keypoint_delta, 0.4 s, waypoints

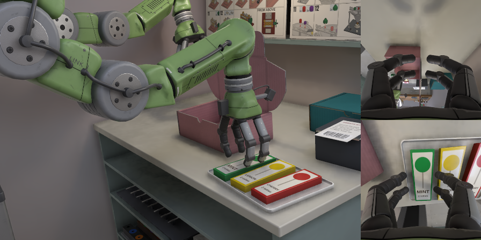R 103 353 844, 0 100 -1, 45 -1 -89, 57, tips 19 -37 146, 18 37 147, -18 36 146, -18 -36 146. L 36 222 1284, 20 93 -31, 84 0 54, 20, tips 18 18 131, 18 -18 131, -18 -18 131, -18 18 131. Base. Camera 1273, -3 29 96, 99 12 0

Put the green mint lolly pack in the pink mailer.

R496517505499501505503501497t500500500i500500500m500500500r500500500 L500500500504500502496500498t500500500i500500500m500500500r500500500 B500500500
